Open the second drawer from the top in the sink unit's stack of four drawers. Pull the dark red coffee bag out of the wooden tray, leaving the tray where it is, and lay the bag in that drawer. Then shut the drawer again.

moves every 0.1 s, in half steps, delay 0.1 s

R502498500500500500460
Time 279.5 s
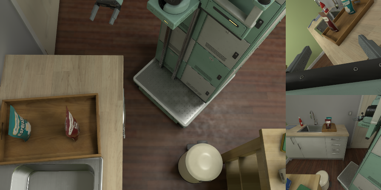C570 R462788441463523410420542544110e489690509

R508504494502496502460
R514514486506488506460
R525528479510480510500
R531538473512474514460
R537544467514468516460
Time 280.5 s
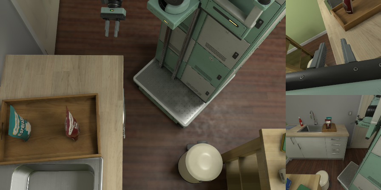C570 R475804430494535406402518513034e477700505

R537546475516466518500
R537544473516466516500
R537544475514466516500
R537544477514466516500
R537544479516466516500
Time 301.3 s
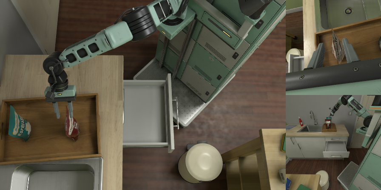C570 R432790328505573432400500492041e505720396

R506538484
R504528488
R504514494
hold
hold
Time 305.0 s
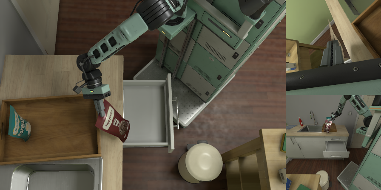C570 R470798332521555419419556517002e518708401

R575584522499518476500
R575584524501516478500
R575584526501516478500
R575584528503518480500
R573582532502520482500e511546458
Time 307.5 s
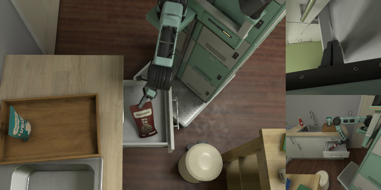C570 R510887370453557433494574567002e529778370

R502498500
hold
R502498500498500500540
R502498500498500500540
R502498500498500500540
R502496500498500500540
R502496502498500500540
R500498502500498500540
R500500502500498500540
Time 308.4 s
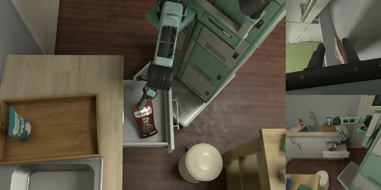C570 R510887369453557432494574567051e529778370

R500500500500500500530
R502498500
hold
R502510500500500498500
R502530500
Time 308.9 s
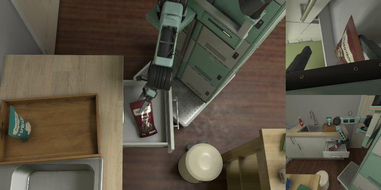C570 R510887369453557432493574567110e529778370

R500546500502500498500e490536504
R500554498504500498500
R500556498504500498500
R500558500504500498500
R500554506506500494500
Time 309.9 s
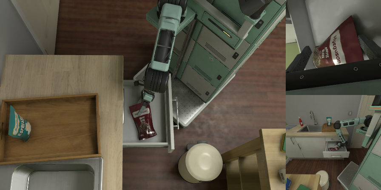C570 R509909373459569440500565576110e525792372

R497444526512500492500e478432497
R500414512506500496500e490410496
R502398502
R502396500
R502412502e498408506
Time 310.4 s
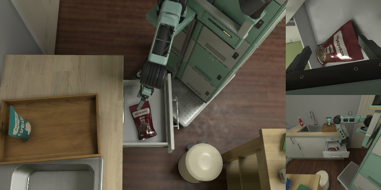C570 R508893378464576447504558581110e522773371

R500430500
R500460500
R502482500
hold
hold
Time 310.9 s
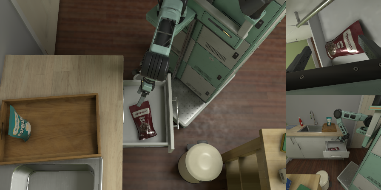C570 R508879378464576447504558581110e522758372

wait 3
R500500500
hold
hold
R500498502
hold
hold
R524498499502508496460
R552500493502516494500
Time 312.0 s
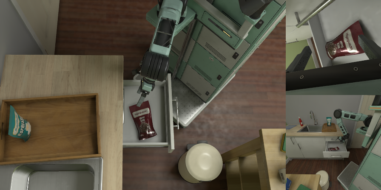C570 R508879378463576447504558581110e522758372

R580500488502524490500
R598500489500528490500e564488490
R610500489498532488500e568492492
R612504491498534490500e570500492
R612508493494536492500e574514492
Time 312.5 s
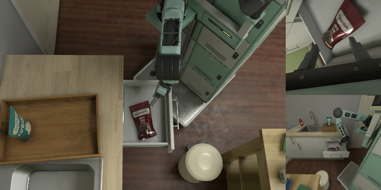C570 R531879376459580456528556577070e535755371

R610514495490538494500e572528492
R600520497488538494500
R592526498486536494500
R580534500482534496500
R570540504480534497500
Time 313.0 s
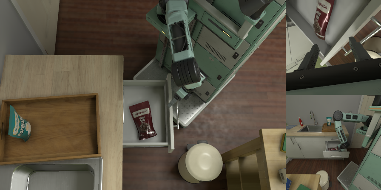C570 R557884375451579464554560558070e553762369

R560548504478534497500
R552552503478532495500
R546558503476532495500
R538562503476530497500e538584515
R526570503474530497500e532590519
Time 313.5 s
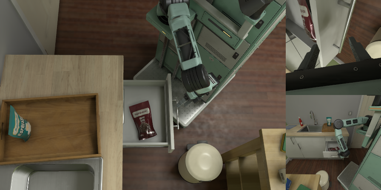C570 R571898375442574465569567526070e566780370

R512574500476528497500e521586521
R492570496480522497500
R472560491486514498500
R452534493
R438512496498502500500
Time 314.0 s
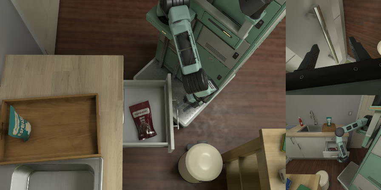C570 R570915374436568465573568501070e570800375

R416500498
R394500499
R380498501
R384498501
R382498501
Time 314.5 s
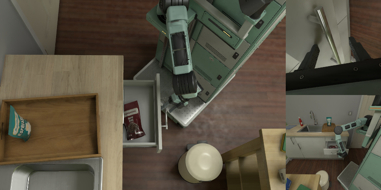C570 R547915374436568464573568500069e558799372

R382498501e422486494
R382498501e420488498
R382498503
R382498503
R384498503
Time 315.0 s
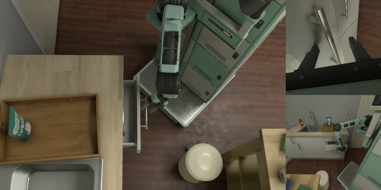C570 R517916374436568464573568501070e539796371

R388498503
R394498503
R412496504
R430496502
R452496501
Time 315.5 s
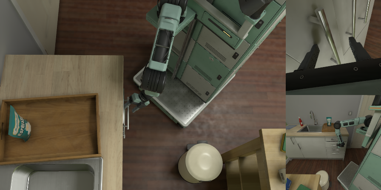C570 R492915374436568464573568501069e524793373

R464498501
R484498500500500500500
hold
hold
R506488504500500500540
R524476511500500500540
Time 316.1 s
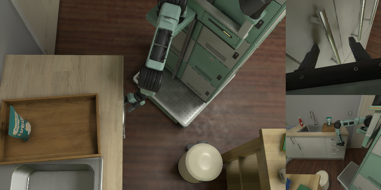C570 R487915374436568465573568501069e520793373

R550462519500500500540e516474490
R567454524
R571452524
R567454522
R554464517
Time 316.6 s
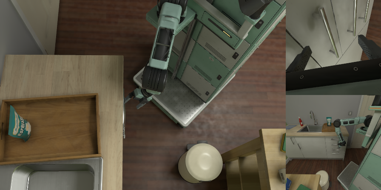C570 R498906378436569465573568501110e525786371

R536476513
R520486509
hold
hold
hold
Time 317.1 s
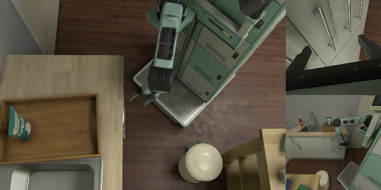C570 R507901381436568465573568501110e530783370

hold
hold
hold
hold
hold
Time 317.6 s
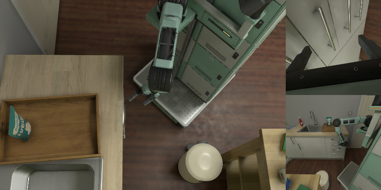C570 R507901381436568465573568501110e530783370

hold
hold
hold
hold
hold
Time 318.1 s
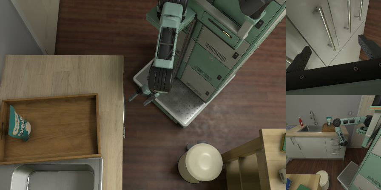C570 R507901381436568465573568501110e530783370

done
